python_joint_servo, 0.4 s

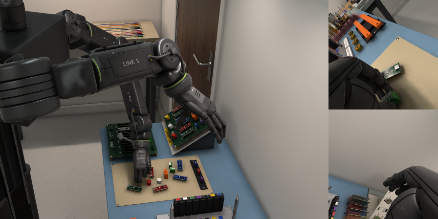R joints 122 34 -112 104 79 -67 73, 560 -101 502, 0 0 -100, 100 0 0, 81, tips 13 -10 103, 18 89 104, 3 90 105, -11 90 102, -24 88 86. L joints 26 57 -85 93 -91 16 121, 315 212 19, 0 0 -100, -32 95 0, 9, tips 13 -28 104, 20 -50 105, 5 -50 105, -8 -34 54, -18 -33 49. Torso joints 922. Base. Camera 640 -829 1020, -19 82 -54, 97 24 3
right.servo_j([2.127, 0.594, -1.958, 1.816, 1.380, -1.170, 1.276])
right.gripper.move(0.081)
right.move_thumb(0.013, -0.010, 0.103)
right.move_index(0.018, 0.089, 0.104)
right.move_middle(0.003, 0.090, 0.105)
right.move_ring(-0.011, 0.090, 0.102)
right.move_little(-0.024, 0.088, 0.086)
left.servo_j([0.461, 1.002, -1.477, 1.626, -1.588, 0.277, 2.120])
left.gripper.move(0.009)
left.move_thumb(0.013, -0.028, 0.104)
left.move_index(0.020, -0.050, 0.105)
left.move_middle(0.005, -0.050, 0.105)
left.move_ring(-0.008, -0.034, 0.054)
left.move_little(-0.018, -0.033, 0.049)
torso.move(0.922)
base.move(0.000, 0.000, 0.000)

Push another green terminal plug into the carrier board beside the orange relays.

left.servo_j([0.483, 1.038, -1.483, 1.687, -1.668, 0.294, 2.215])
left.gripper.move(0.000)
left.move_thumb(0.014, -0.036, 0.103)
left.move_index(0.019, -0.046, 0.104)
left.move_middle(0.005, -0.046, 0.104)
left.move_ring(-0.008, -0.034, 0.051)
left.move_little(-0.018, -0.033, 0.046)
